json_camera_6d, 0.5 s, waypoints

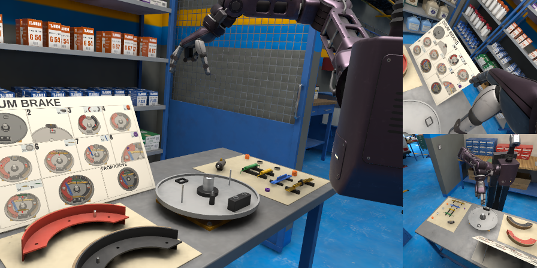R -31 -171 847, -8 98 20, -95 -13 28, 81, tips 13 -11 103, 20 89 104, 5 90 105, -9 34 56, -18 32 50. Base. Camera 378, 8 -97 -22
{"arm": {"position": [-0.031, -0.171, 0.847], "rotation": [-0.301, 0.166, -0.939, -0.950, -0.133, 0.281], "gripper": 0.081, "thumb": [0.013, -0.011, 0.103], "index": [0.020, 0.089, 0.104], "middle": [0.005, 0.090, 0.105], "ring": [-0.009, 0.034, 0.056], "little": [-0.018, 0.032, 0.050]}, "base": [0.000, 0.000, 0.000]}

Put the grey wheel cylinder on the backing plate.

{"arm": {"position": [0.012, -0.106, 1.027], "rotation": [-0.294, 0.095, -0.951, -0.949, -0.144, 0.279], "gripper": 0.081, "thumb": [0.013, -0.010, 0.103], "index": [0.020, 0.089, 0.104], "middle": [0.005, 0.090, 0.105], "ring": [-0.009, 0.034, 0.056], "little": [-0.018, 0.032, 0.051]}, "base": [0.000, 0.000, 0.000]}
